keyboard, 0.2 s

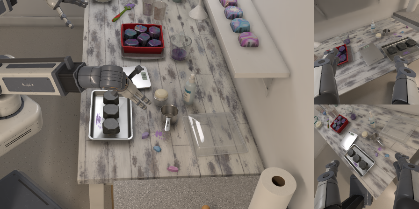R -16 966 1135, 23 73 64, 74 30 -61, 126, tips 0 -75 146, 12 74 147, -12 74 147. L -275 991 1661, 85 50 -15, -28 20 -94, 126, tips 0 75 145, 12 -74 147, -12 -74 147. Camera 1308, 5 67 74, 100 -8 0

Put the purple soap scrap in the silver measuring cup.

R> d2 f9 w4 k2 x12 thumb 0 11 0 index 0 -11 0 middle 0 -11 0
